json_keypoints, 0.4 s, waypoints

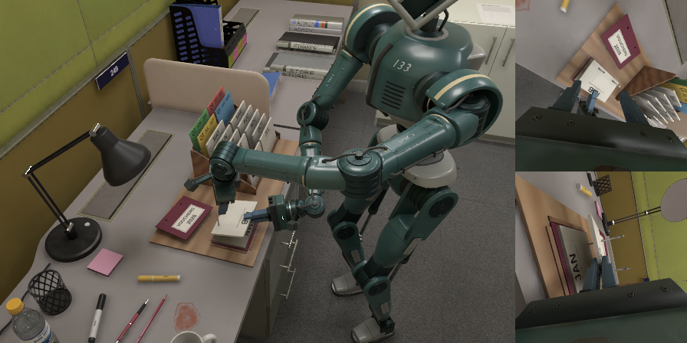R 519 26 67, 96 -21 -17, 15 -9 98, 5. L 606 76 229, 8 -34 -94, -3 -94 33, 70. Base. Camera 703 883 1047, -18 -72 -67, -96 26 -2
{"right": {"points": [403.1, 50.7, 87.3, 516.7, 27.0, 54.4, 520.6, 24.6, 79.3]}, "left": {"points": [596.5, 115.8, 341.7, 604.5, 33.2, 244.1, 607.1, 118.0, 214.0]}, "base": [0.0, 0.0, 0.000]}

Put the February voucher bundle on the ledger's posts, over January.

{"right": {"points": [404.6, 50.0, 74.4, 517.3, 26.5, 39.1, 521.2, 24.2, 59.0]}, "left": {"points": [596.3, 116.1, 341.9, 604.3, 33.5, 244.3, 607.0, 118.2, 214.2]}, "base": [-0.1, 0.2, 0.000]}
